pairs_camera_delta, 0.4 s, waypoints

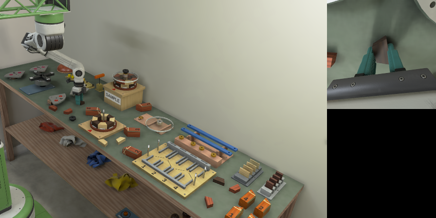R -572 -49 2304, -10 87 48, 27 -44 86, 29. Base. Camera 1126, 10 -87 -48

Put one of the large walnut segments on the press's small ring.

position x=+19 y=-48 z=-40 rotation rx=-0.5 ry=+5.3 rz=+2.8 grip=-9 | base forward=+0 left=+0 turn_left=+0.0
